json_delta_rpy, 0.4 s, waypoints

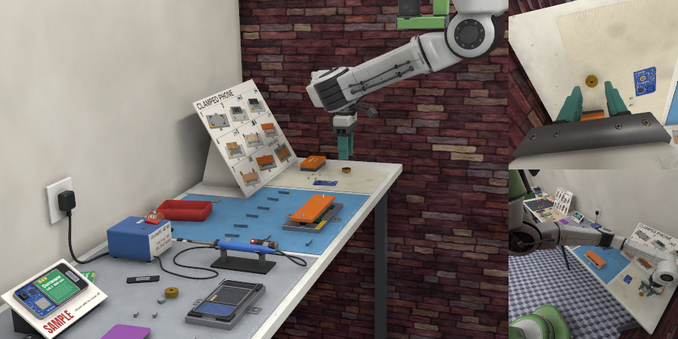R 725 -400 882, 0 0 -100, 3 100 0, 42. Base. Camera 195 1702 1448, 35 -90 -27, -93 -36 -4

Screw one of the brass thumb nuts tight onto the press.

{"arm": {"position": {"x": -1.1, "y": -3.0, "z": -44.5}, "rotation": {"roll": -0.3, "pitch": -0.2, "yaw": -0.2}}}
